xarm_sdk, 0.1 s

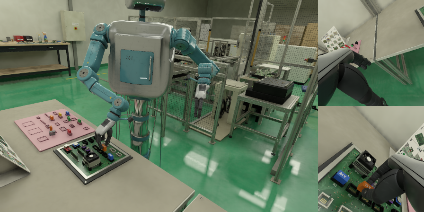R 450 -54 56, 4 -3 -100, 84 -55 5, 1, tips 15 35 124, 16 58 125, 7 45 63. L 257 377 229, 0 0 -100, -100 0 0, 96, tips 15 12 123, 21 -106 124, 4 -106 125. Base. Camera 1206 347 622, -91 -16 -38, -20 98 6
right.set_servo_cartesian([450.3, -54.4, 55.9, 177.1, 0.4, 56.8])
right.set_gripper_position(11)
right.move_thumb(15.3, 35.1, 123.8)
right.move_index(16.1, 58.0, 124.8)
right.move_middle(6.9, 44.8, 63.2)
left.set_servo_cartesian([256.6, 376.7, 229.4, 180.0, 0.0, -90.0])
left.set_gripper_position(850)
left.move_thumb(15.1, 12.0, 123.1)
left.move_index(21.2, -105.6, 124.2)
left.move_middle(4.1, -106.2, 125.3)
base.move(0.0, 0.0, 0.0)

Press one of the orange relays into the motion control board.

right.set_servo_cartesian([457.5, -44.6, 47.2, 176.7, 0.1, 57.2])
right.set_gripper_position(0)
right.move_thumb(16.2, 45.3, 120.1)
right.move_index(17.7, 48.3, 121.3)
left.set_servo_cartesian([256.5, 376.4, 229.4, 180.0, -0.1, -90.1])
base.move(0.1, 0.1, 0.0)
